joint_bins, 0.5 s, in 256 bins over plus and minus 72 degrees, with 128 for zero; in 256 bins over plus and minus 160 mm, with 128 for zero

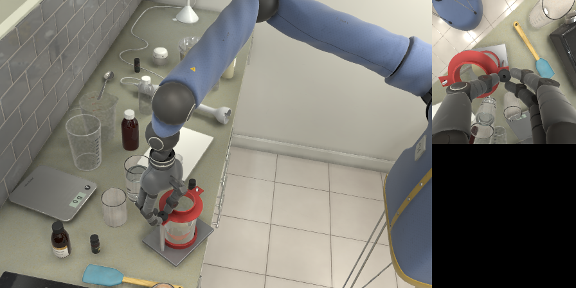R joints 105 8 -104 90 -78 15 122, 763 121 1079, 0 0 -100, 65 76 0, 14, tips 0 -21 175, 15 20 178, -15 12 176. Torso joints 773. Base. Camera 559 892 2022, 8 -75 -66, -98 -18 8

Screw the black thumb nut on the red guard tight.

138 126 116 130 140 137 67 37 128 123 128 128 136 129 128 133 129 128 128 128 128
